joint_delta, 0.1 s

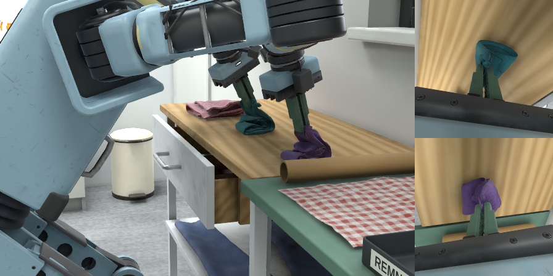R joints 142 53 -102 134 82 -77 -24, 445 -184 859, 30 9 -95, 91 28 31, 4. L joints 136 30 -96 133 72 -96 28, 442 115 859, 45 13 -89, -85 -25 -46, 5. Torso joints 286. Base. Camera -18 -1200 1085, 25 94 -22, 97 -26 0

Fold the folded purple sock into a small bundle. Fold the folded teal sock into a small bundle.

R479526485554432510541498 L485470469539442475561495 B500500500
